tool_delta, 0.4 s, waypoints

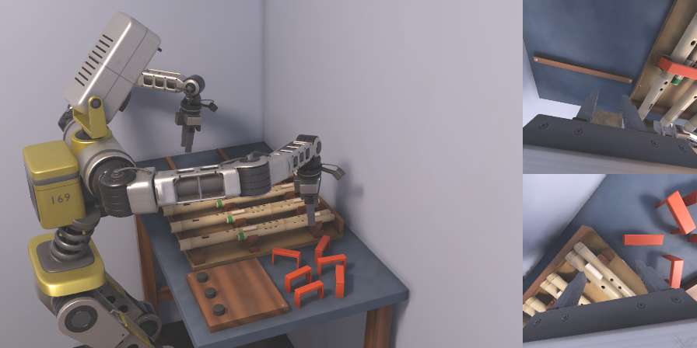R 147 890 1503, 11 99 1, -17 3 -99, 87. L -251 841 1854, -16 98 -6, 37 0 -93, 40. Base. Camera 988, 0 45 89, 100 0 0

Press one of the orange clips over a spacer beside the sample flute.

R532568515496490523500 L500500500 B500500500
